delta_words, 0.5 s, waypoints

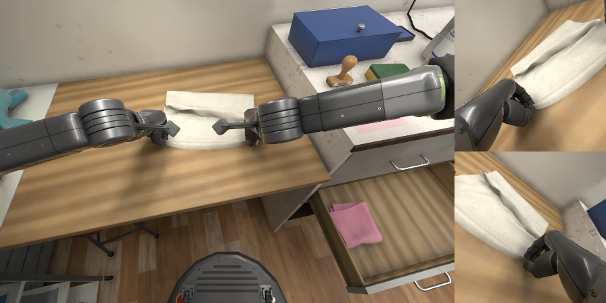R 66 447 336, 0 100 2, -9 -2 100, 3, tips 15 36 124, 21 54 126, 4 54 125, -12 52 122, -28 55 110. L -181 449 332, 0 100 2, -8 2 -100, 0, tips 15 -45 120, 17 -58 124, 4 -54 122, -12 -54 122, -28 -56 109. Base. Head 0 48. Camera 1262, 0 83 55, 100 0 0

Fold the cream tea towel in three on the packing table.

R down 4 away 2 tipaway 0 close 3t503521493i499485495m500492498r500495500l500494500 L down 2 away 4 tipaway 0t506468481i502524490m501508497r500502500l500502500 B500500500
